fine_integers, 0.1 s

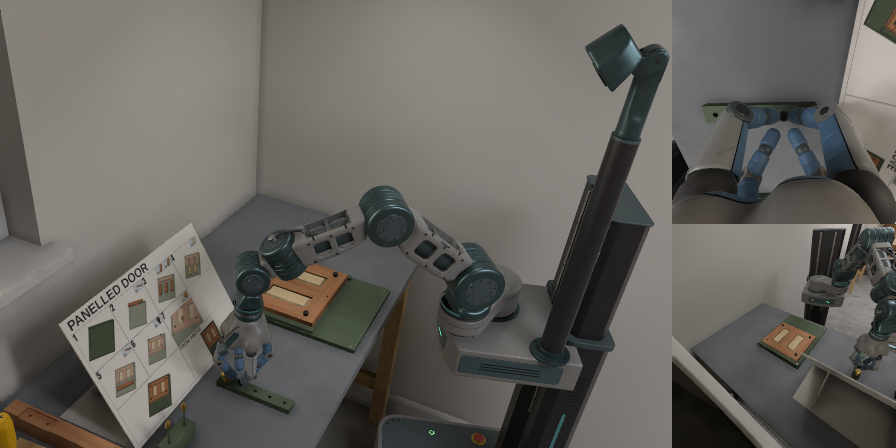R 617 278 854, 5 2 -100, 45 -89 0, 22, tips 0 -21 157, 21 0 158, 0 20 158, -21 0 157. Base. Camera 418 1279 1850, 3 -86 -51, -99 -9 10
61693,27838,85427,-30458,-7271,-825,2248,0,-2102,15726,2090,0,15758,0,2046,15759,-2071,0,15731,0,0,0

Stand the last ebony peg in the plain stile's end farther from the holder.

61887,28204,83710,-30532,-7287,2,2305,0,-2146,15709,2124,0,15755,0,2148,15745,-2022,0,15733,-4,0,2
